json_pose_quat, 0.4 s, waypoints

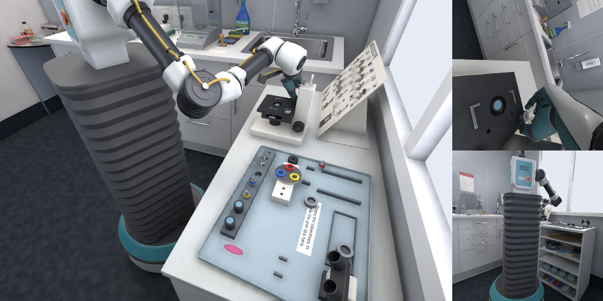R 483 -412 956, 35 -24 -91, 55 84 0, 16, tips 15 25 124, 15 69 125, 6 43 74, -10 40 66, -22 39 60. Base. Camera -228 -880 1382, 48 60 -65, 77 -64 -3
{"arm": {"position": [0.483, -0.412, 0.956], "rotation": [0.208, 0.280, 0.935, -0.064], "gripper": 0.016, "thumb": [0.015, 0.025, 0.124], "index": [0.015, 0.069, 0.125], "middle": [0.006, 0.043, 0.074], "ring": [-0.010, 0.040, 0.066], "little": [-0.022, 0.039, 0.060]}, "base": [0.000, 0.000, 0.000]}

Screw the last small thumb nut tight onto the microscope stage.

{"arm": {"position": [0.484, -0.414, 0.956], "rotation": [0.206, 0.294, 0.931, -0.067], "gripper": 0.008, "thumb": [0.015, 0.027, 0.125], "index": [0.016, 0.059, 0.126], "little": [-0.021, 0.039, 0.060]}}
